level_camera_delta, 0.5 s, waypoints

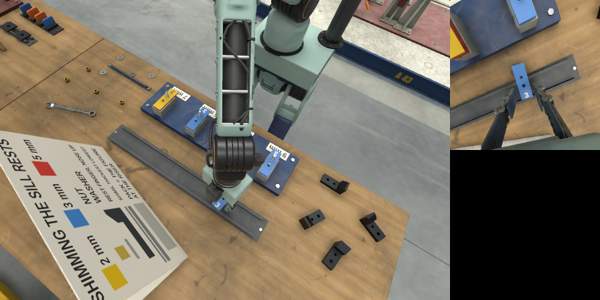R 41 652 191, 0 100 0, 74 0 -67, 41. Base. Camera 689, 7 88 47, 100 -8 0

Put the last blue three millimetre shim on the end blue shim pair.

R500505500
